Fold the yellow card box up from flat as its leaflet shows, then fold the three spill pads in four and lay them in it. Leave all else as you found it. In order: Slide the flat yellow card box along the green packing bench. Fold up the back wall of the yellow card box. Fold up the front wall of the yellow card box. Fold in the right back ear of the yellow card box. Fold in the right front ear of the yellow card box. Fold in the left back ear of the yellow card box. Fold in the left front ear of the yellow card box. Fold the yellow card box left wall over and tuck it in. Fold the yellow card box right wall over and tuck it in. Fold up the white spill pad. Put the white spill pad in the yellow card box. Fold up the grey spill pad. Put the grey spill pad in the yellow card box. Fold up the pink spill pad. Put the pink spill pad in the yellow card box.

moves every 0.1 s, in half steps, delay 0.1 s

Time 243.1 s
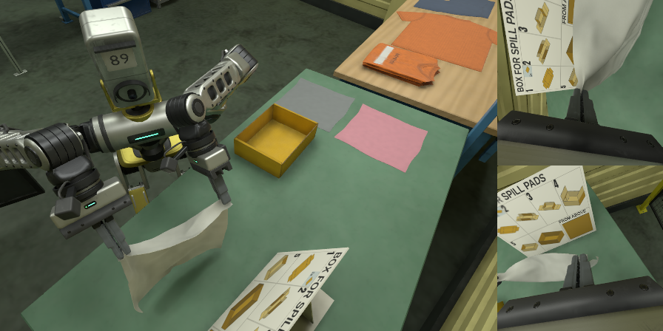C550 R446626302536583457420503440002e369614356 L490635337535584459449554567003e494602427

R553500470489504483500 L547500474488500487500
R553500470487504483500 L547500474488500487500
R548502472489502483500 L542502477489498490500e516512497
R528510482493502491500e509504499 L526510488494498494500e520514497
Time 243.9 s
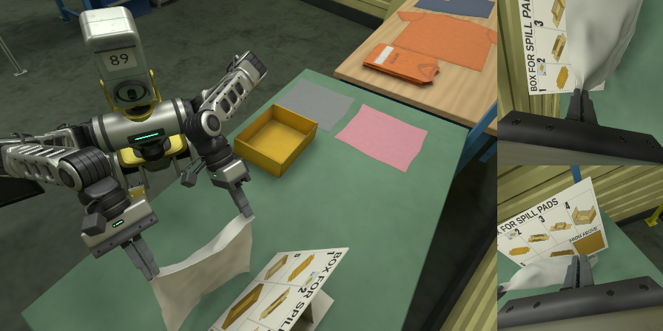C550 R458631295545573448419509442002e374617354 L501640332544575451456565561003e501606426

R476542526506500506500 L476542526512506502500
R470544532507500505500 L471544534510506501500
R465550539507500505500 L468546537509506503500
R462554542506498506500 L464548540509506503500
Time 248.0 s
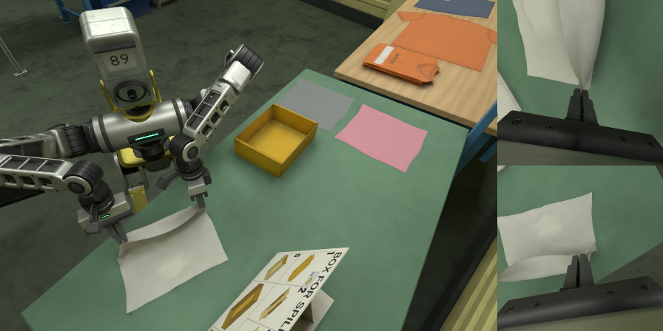C550 R420676332514597480414502448002e340622353 L468683365511599486467516593003e498603429

R529502447507502505500 L527504452505496504500
R532508446507502505500 L527508452505496504500
R529516447506502506500 L525512454505496504500
R529522449506502506500 L525516454504496506500e511532462
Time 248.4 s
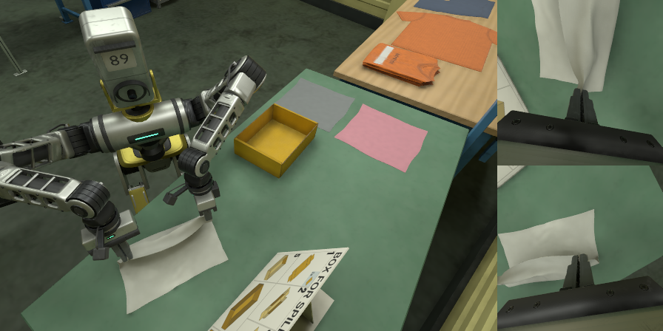C550 R426677320510599486414501450002e350624349 L473684354507599491464511593003e500608423

R526528452507504505500 L524520457504496506500e518540462
R526532456507504505500 L524524462505494504500e515540465
R522540461507502505500 L521528465505494504500e512542466
R518544466507502505500 L517530470505494504500e511542468
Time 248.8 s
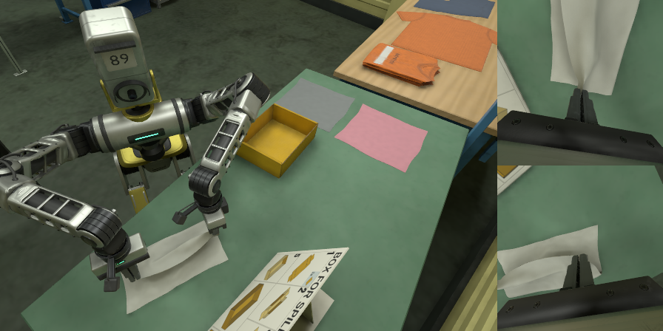C550 R432683310505600492413500452002e362629345 L478688345504600495460506591003e503615414

R514548471507502505500 L515534476505494504500e508538471
R512550477507502505500 L511536481505494504500
R510552484507502505500 L507538487506494502500
R505550491507502505500 L503536492506494502500
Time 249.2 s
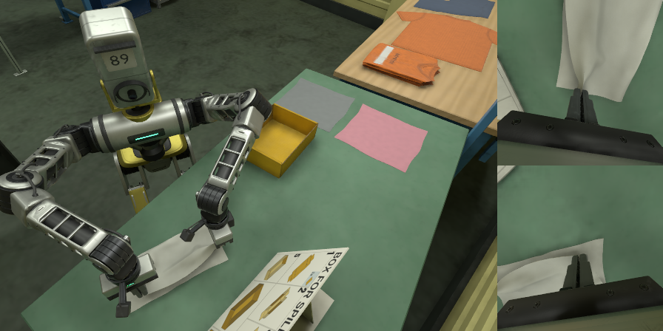C550 R435694305502600497412500453002e371636343 L481696341501600499456501590003e504623408

R501532496 L501524496
hold
hold
hold
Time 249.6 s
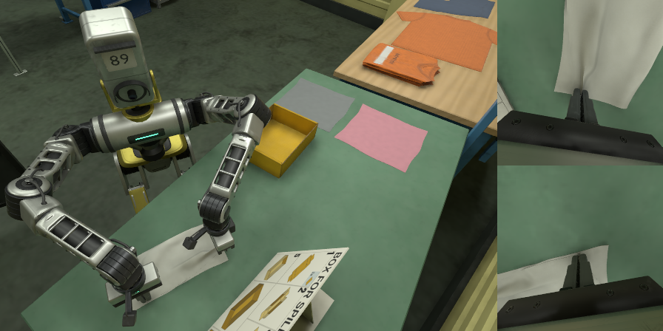C550 R435699304500600500412500453002e374640342 L482700340500600501454499589003e504626405

hold
R500502500 L500502500
R500504500500502500510 L501504498500500500510
R495504496 L504504495
R489502494500500500509 L505504491500500500509
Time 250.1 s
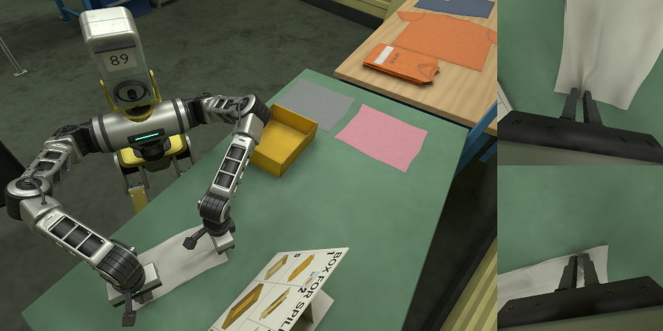C550 R435700304500600500411500454012e374640342 L482700340500600501454500589013e504626405

R487502493 L506504489
R489500494500500500510 L506504489502500501510
R491500495 L506504489
R489500494500500500511 L506504489500500500511
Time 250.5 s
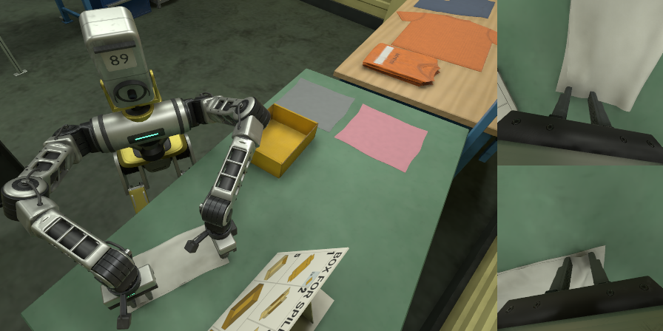C550 R433700303500600500411500454031e372640341 L483700337500600501454499589032e503628404

R489500494 L507504487
R489498494500500500503 L506502489500500500504
R495490496e501490503 L503492492
R498476499500500500504 L501480496500500500504
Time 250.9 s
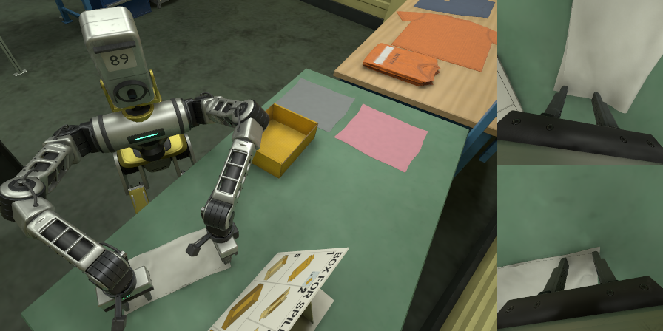C550 R431700301500600500411500454045e370640341 L484700335500600501454499589046e503629403

R502452501 L501454498
R500432500 L500432500
R500418500 L500416500
R500416500 L500416500
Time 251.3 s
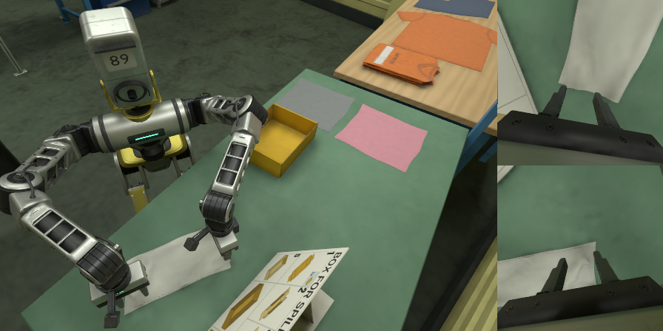C550 R431688301500600500411500454049e371636343 L484689335500600501454499589050e501626404

R500446500 L500446500
R501482503 L498480499
R500500500
hold
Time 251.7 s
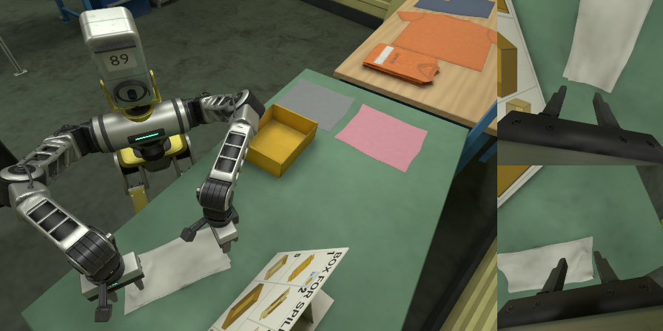C550 R431679302500600500411500454049e373632345 L484679335500600501454499589050e499623405

B500500499
B500500490
B500500473
R496502499 B500500455
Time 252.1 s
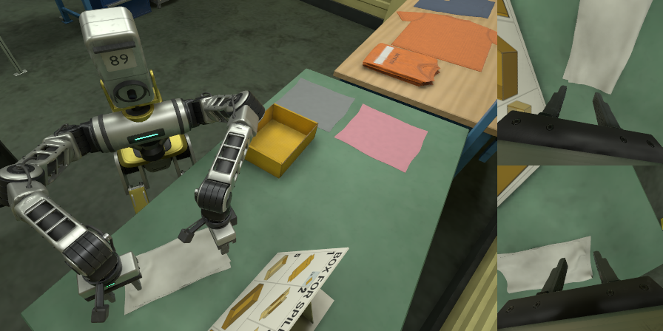C550 R428679301500600500410500456049e372632345 L482679333500600501456499590050e499623404

L496500499 B500500443
B500500439
B500500443
B500500454
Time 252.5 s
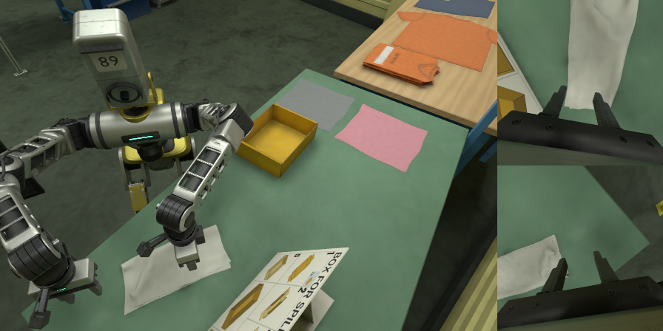C550 R403679299500600500404500471049e357632351 L462679322500600501471499596050e491623390

B500500470
hold
R504500499 L504500501
hold
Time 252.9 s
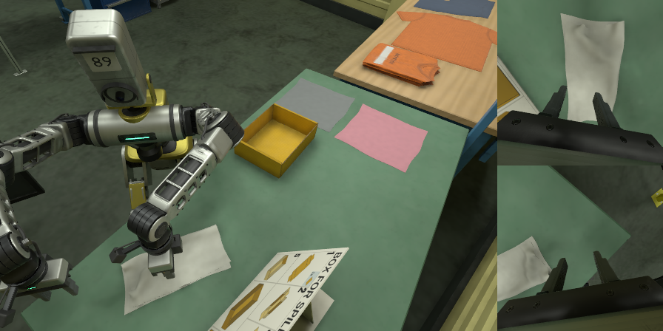C550 R392679300500600500402500478049e348632357 L453679319500600501479499598050e485623382

hold
hold
R514500522500498500500 L506500496500514500500
R528500542498494499500 L510500491500526500500
